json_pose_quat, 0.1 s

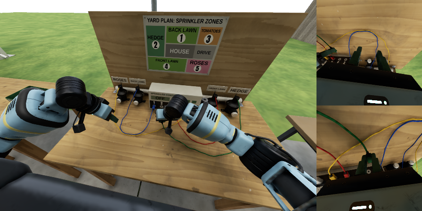R 545 57 72, 33 30 -89, -35 92 18, 15. L 442 282 166, 34 -9 -94, 25 97 0, 44. Base. Camera 172 14 543, 71 12 -69, 17 -99 0
{"right": {"position": [0.545, 0.057, 0.072], "rotation": [0.193, -0.156, 0.960, 0.127], "gripper": 0.015}, "left": {"position": [0.442, 0.282, 0.166], "rotation": [0.178, 0.122, 0.976, -0.023], "gripper": 0.044}, "base": [0.000, 0.000, 0.000]}

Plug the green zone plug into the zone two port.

{"right": {"position": [0.583, 0.070, 0.067], "rotation": [0.198, -0.078, 0.970, 0.120], "gripper": 0.001}, "left": {"position": [0.442, 0.281, 0.166]}}
